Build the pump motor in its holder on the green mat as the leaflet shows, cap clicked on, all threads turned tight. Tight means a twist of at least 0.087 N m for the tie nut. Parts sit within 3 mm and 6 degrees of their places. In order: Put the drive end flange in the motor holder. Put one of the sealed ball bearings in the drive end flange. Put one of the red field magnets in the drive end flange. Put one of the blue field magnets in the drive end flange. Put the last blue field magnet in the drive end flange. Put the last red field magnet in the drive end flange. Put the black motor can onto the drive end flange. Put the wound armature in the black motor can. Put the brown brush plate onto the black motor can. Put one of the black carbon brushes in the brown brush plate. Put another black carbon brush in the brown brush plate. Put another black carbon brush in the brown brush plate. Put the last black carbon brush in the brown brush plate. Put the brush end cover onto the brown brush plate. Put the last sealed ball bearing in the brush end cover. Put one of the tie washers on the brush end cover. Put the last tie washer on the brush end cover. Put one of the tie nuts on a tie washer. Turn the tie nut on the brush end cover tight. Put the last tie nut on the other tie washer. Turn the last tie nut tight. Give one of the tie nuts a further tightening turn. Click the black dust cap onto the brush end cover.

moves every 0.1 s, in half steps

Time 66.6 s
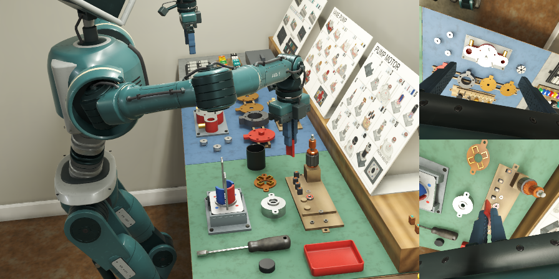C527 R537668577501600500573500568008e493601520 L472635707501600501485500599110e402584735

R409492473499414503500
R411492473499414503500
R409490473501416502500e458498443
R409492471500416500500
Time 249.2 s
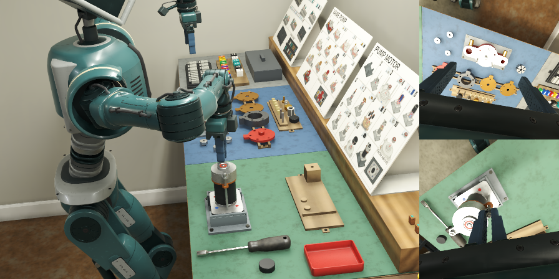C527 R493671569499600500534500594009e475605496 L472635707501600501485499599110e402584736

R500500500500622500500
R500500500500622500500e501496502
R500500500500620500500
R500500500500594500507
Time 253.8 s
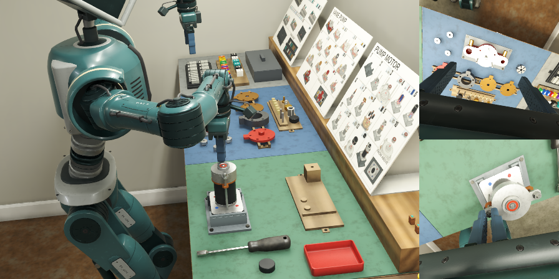C527 R492671569499600500478500402009e476608496 L472635707501600501485500599110e402584735

R500500500500620500500e501496502
R500500500498622501500
R500500500498622501500e501490502
R500500500498622501500
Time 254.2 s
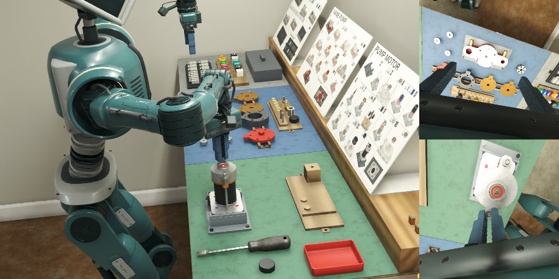C527 R493671569499600500411499454009e476607496 L472635707501600501485499599110e402584736

R500500500500620500500
R499500498500620500500
R499500498500620500500e499494503
R499500498498622501500
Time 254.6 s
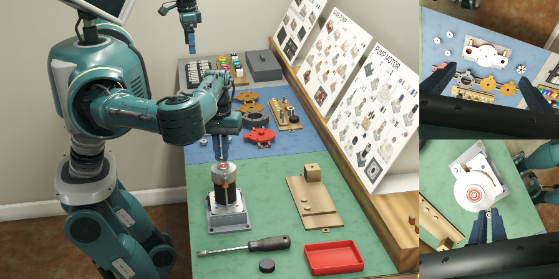C527 R493671569499600500408499538009e475607496 L472635707501600501485499599110e402584735

R499500498498622501500
R499500498498622501500e501492502
R500500500500620500500
R500500500500620500500
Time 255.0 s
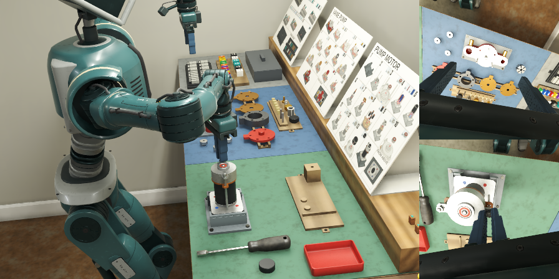C527 R493671569499600500470500595009e475606496 L472635707501600501485499599110e402584736

R500500500500620500500e499492503
R498500501498622501500
R498500501498622501500
R498500501500620500500
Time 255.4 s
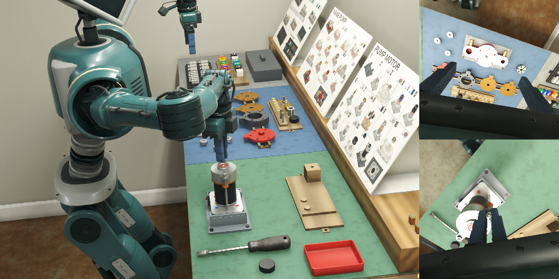C527 R493671569499600499554501584009e476605497 L473635707501600501485499599110e402584735

R498500501500620500500e499496498
R500500500500622500500
R500500500500614500507
R500500500500572500500e498494501
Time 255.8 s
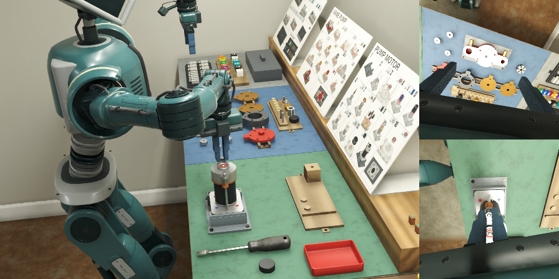C527 R493671569499600500598501518015e476604497 L472635707501600501485499599110e402584736

R500500500500528500500
hold
R500500500500492500500
R500500500500450500500
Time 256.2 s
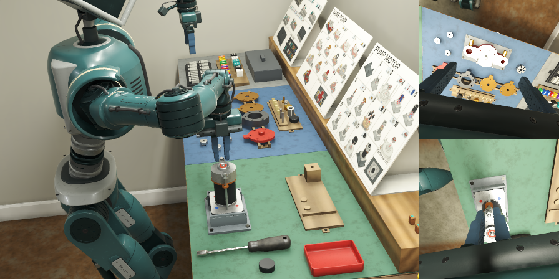C527 R493671569499600500598501518016e475604497 L472635707501600501485499599110e402584735

R500500500500408500500
R500500500502384499500e499506498
R500500500502380499500
R500500500500378500500
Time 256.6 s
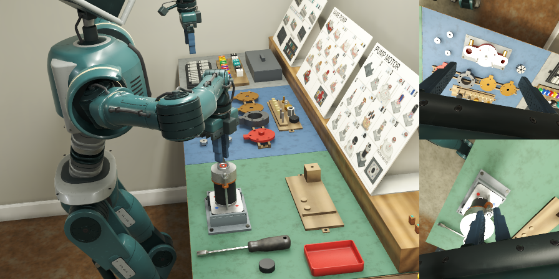C527 R493671569499600500554500584016e475605496 L472635707501600501485499599110e402584736

R500500500500378500500e501502502
R500500500500380500500
R500500500500380500500
R500500500500378500500e501500502
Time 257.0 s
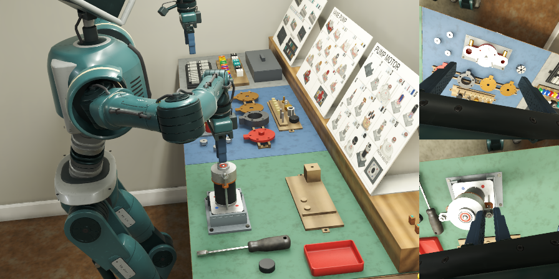C527 R493671569499600500470500595016e475606496 L472635707501600501485499599110e402584736

R500500500500378500500
R500500500500380500500
R500500500500380500500
R500500500500380500500e500500500
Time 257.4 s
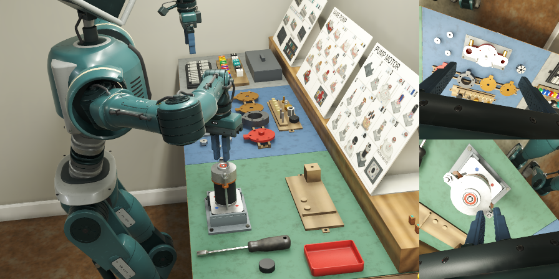C527 R493671569499600500408499538016e476607496 L472635707501600501485499599110e402584735

R500500500500378500500
R500498500500378500500
R500500500500380500500
R500500500500380500500e502502499
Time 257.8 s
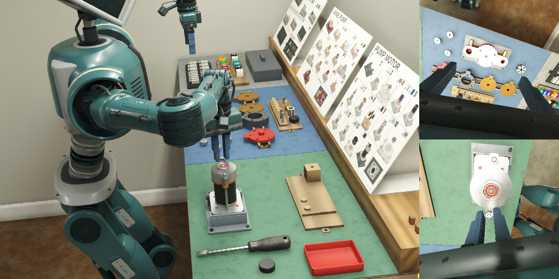C527 R493671569499600500411499454016e476608496 L472635707501600501485499599110e402584735

R500500500500378500500
R500500500500378500500
R500500500500380500500e499502498
R500500500500380500500
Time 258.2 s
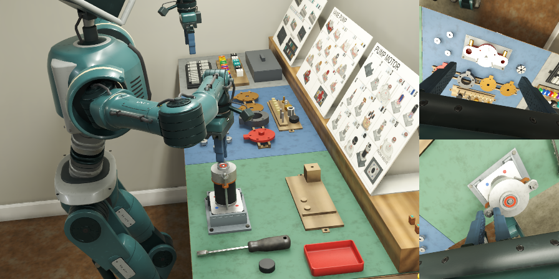C527 R493671569499600500478499402016e476608496 L472635707501600501485499599110e402584736

R500500500500378500500
R500500500500378500500e499500498
R500500500502388499494
R500500500502428499500
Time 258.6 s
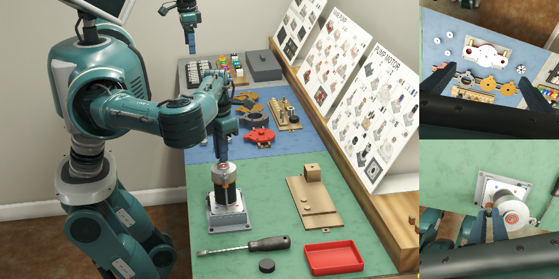C527 R493671569499600500557500417011e476609496 L472635707501600501485499599110e402584735

R500500500500472500496
R500500500
R500500500500500500497
R500500500500500500497
R500500500500508500497
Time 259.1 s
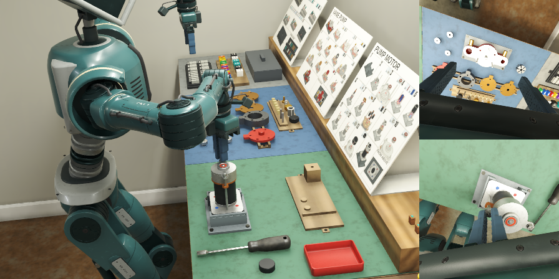C527 R492671569499600500561500421009e476609496 L472635707501600501485499599110e402584735

R500500500500548500500
R500500500500592500500e500496500
R500500500500616500500
R500500500500622500500e498490501
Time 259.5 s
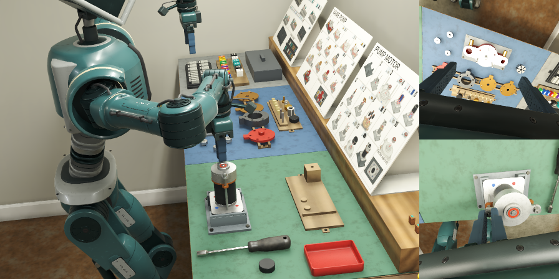C527 R492671569499600500511500401009e476609496 L472635707501600501485499599110e402584736

R500500500500622500500
R500500500500620500500
R500500500500620500500
R500500500500622500500e501494502
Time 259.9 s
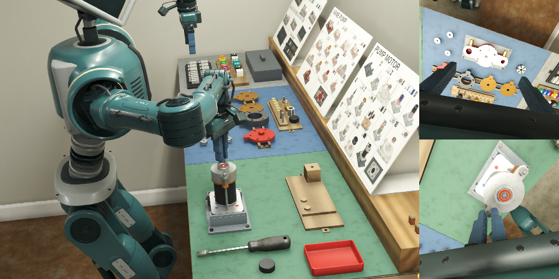C527 R492671569499600500431500428009e476608496 L472635707501600501485500599110e402584735

R500500500500622500500
R500500500500622500500
R499500498500620500500e498492501
R499500498500620500500
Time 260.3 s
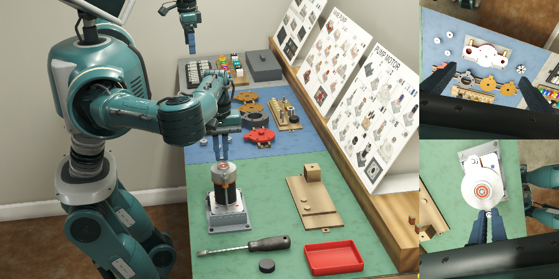C527 R493671569499600500400499507009e476607496 L472635707501600501485499599110e402584736

R499500498499622503500
R499500498501622502500
R500500500500620500500e501496502
R500500500500620500500
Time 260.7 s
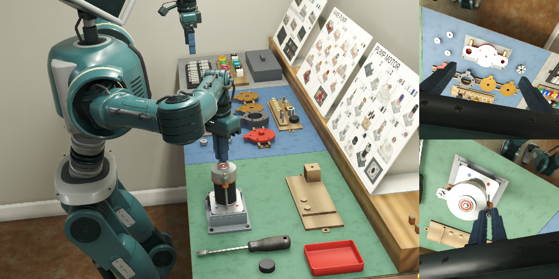C527 R493671569499600500441499581009e475606496 L472635707501600501485499599110e402584736

R500500500498622501500e501490502
R499500498498622501500
R500500500500620500500
R500500500500620500500e500496500
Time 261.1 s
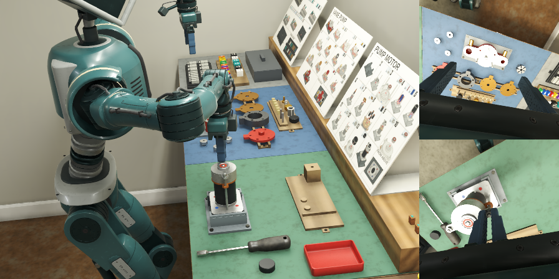C527 R493671569499600500524500597009e475605496 L472635707501600501485500599110e402584735

R498500501500622500500
R498500501500622500500
R500500500500620500500e498492501
R500500500500612500500
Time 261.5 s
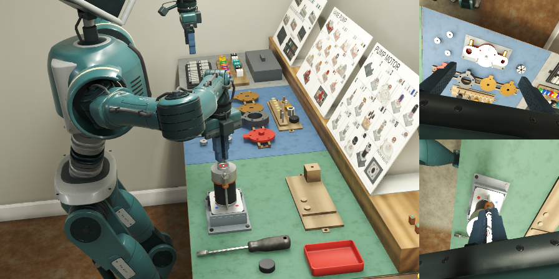C527 R493671569499600500590501544009e475604496 L473635707501600501485499599110e402584736

R500500500500572500500
R500500500500530500500
hold
hold
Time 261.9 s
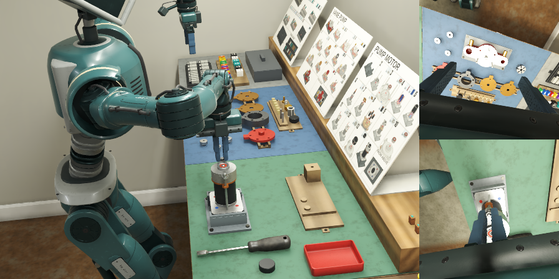C527 R493671569499600500599501512009e475604497 L472635707501600501485499599110e402584736

R500500500500498500507
hold
hold
hold
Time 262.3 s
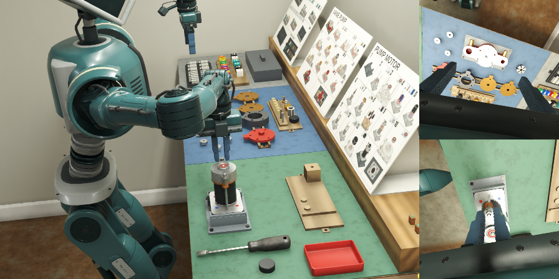C527 R493671569499600500599501513016e475604497 L472635707501600501485499599110e402584736

R500500500500492500500
R500500500500452500500
R500500500500408500500e500500500
R500500500500384500500
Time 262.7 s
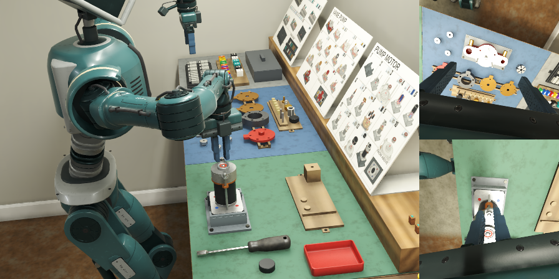C527 R493671569499600500589501545016e475604496 L472635707501600501485499599110e402584736

R500500500500380500500
R500500500500380500500
R500500500500380500500e500500500
R500500500500378500500
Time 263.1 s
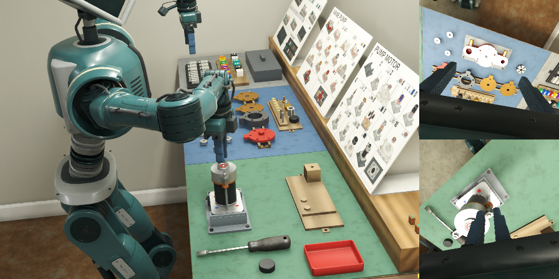C527 R493671569499600500524500597016e475605496 L472635707501600501485499599110e402584736

R500498500500378500500
R500500500501380502500
R500500500500380500500e501500502
R500500500500378500500
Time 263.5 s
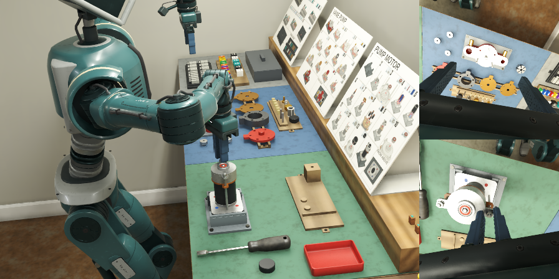C527 R493671569499600500441499581016e475606496 L472635707501600501485499599110e402584736

R500498500500378500500
R500500500500380500500e500502500
R500500500500380500500
R500500500500378500500
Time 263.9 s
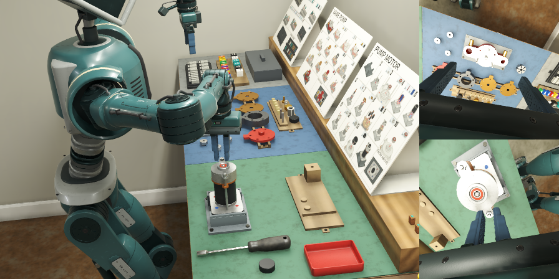C527 R493671569499600500400499506016e476607496 L472635707501600501485499599110e402584735

R500500500500378500500
R500500500500380500500e500498500
R500500500500380500500
R500500500500378500500
